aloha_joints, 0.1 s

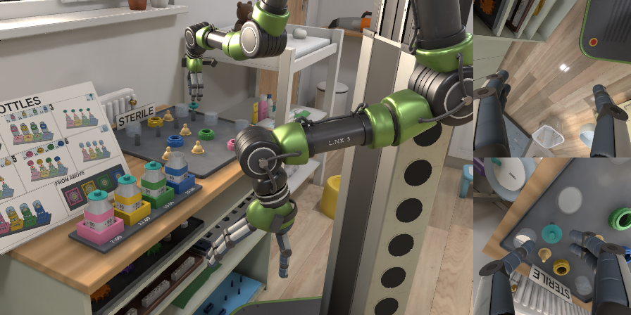R joints 65 12 77 -13 -51 -159, 285 -706 108, 0 0 -100, -16 99 0, 53, tips 0 -36 145, 12 34 147, -12 35 147. L joints 0 -29 107 0 -100 0, 258 219 48, 30 0 -95, -95 0 -30, 126, tips 0 75 145, 12 -74 147, -12 -74 147. Torso joints 713. Base. Camera 429 911 592, -18 -89 -41, -98 17 5
[-0.006, -0.511, 1.874, 0.003, -1.752, 0.002, 1.00, 0.000, 0.075, 0.145, 0.012, -0.074, 0.147, -0.012, -0.074, 0.147, 1.136, 0.213, 1.339, -0.227, -0.888, -2.783, 0.42, 0.000, -0.036, 0.145, 0.012, 0.034, 0.147, -0.012, 0.035, 0.147, 0.713, 0.000, 0.000, 0.000]

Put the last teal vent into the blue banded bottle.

[-0.006, -0.511, 1.874, 0.003, -1.752, 0.002, 1.00, 0.000, 0.075, 0.145, 0.012, -0.074, 0.147, -0.012, -0.074, 0.147, 1.137, 0.226, 1.250, -0.241, -0.813, -2.761, 0.42, 0.000, -0.034, 0.145, 0.012, 0.033, 0.147, -0.012, 0.033, 0.147, 0.713, 0.000, 0.000, 0.000]
